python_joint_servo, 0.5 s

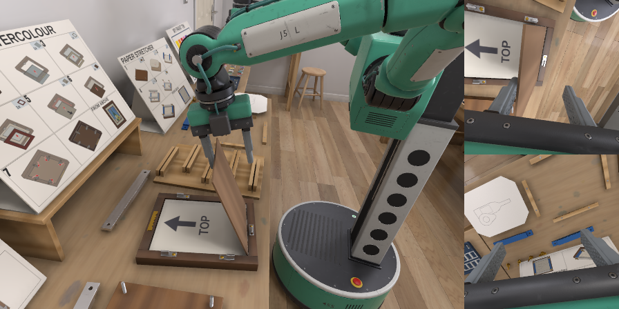R joints 114 14 -91 83 -68 98 -110, 578 9 1109, 0 0 -100, 0 100 0, 110. L joints -1 127 -21 97 130 -83 100, 387 622 1012, -25 -8 -97, -91 -31 26, 64. Torso joints 544. Base. Camera 253 1063 1316, 24 -81 -54, -94 -33 7
right.servo_j([1.986, 0.250, -1.587, 1.441, -1.182, 1.706, -1.927])
right.gripper.move(0.110)
left.servo_j([-0.009, 2.218, -0.370, 1.686, 2.267, -1.455, 1.753])
left.gripper.move(0.064)
torso.move(0.544)
base.move(0.000, 0.000, 0.000)

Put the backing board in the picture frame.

right.servo_j([1.985, 0.249, -1.588, 1.439, -1.182, 1.705, -1.928])
left.servo_j([-0.164, 2.182, -0.260, 1.582, 2.262, -1.448, 1.738])
